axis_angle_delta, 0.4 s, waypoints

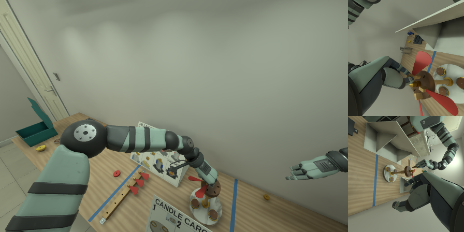R 443 -438 321, 35 11 -93, -28 96 1, 33, tips 13 7 104, 13 71 105, 5 36 62, -9 34 55. L 424 -114 266, 21 -23 -95, 66 75 -4, 0, tips 13 -31 104, 14 -47 105, 6 -38 53, -8 -36 47. Base. Camera 145 3 747, 85 7 -51, 8 -100 0

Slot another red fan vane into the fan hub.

right position: 0.0 0.1 0.1; rotation: 0.36 0.02 0.93 0.3; gripper: 3.5; thumb: 0.0 -0.1 0.0; index: 0.0 0.1 0.0; middle: 0.0 0.0 0.0; ring: 0.1 0.0 -0.1
left position: -0.2 -0.5 -0.7; rotation: -0.58 -0.27 0.77 0.2; thumb: 0.1 -1.0 -0.3; index: 0.2 1.0 -0.4; middle: 0.0 0.0 0.0; ring: 0.0 0.1 0.1
base: 0.0 0.0 0.0
